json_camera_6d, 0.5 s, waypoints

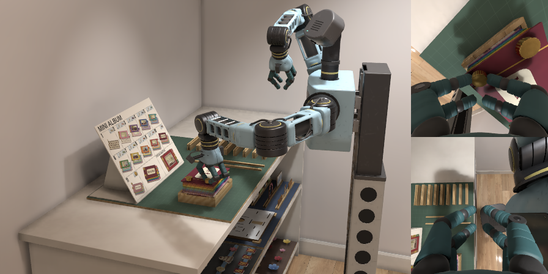R 294 -205 2157, 17 69 70, 93 11 -34, 11, tips 19 -13 130, 19 14 131, -19 14 131, -19 -14 131. L 26 157 1947, 9 93 37, -52 -27 81, 17, tips 19 16 109, 19 -17 109, -19 -12 107, -19 12 107. Base. Camera 1669, 0 -95 -32
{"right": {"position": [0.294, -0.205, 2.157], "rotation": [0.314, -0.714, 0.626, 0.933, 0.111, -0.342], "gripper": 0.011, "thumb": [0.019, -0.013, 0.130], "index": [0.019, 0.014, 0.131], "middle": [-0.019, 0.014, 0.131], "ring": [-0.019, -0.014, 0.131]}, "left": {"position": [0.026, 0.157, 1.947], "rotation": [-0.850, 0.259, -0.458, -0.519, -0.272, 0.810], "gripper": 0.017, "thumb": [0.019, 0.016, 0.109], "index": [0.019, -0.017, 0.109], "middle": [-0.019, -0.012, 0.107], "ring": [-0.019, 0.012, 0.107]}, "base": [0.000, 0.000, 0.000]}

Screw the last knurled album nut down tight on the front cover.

{"right": {"position": [0.294, -0.205, 2.157], "rotation": [0.314, -0.714, 0.626, 0.934, 0.111, -0.341], "gripper": 0.011, "thumb": [0.019, -0.013, 0.130], "index": [0.019, 0.014, 0.131], "middle": [-0.019, 0.013, 0.131], "ring": [-0.019, -0.013, 0.131]}, "left": {"position": [0.028, 0.162, 1.932], "rotation": [-0.979, 0.042, 0.200, 0.177, -0.318, 0.932], "gripper": 0.002, "thumb": [0.019, 0.013, 0.107], "index": [0.019, -0.012, 0.106], "middle": [-0.019, -0.012, 0.107], "ring": [-0.019, 0.011, 0.106]}, "base": [0.000, 0.000, -0.001]}
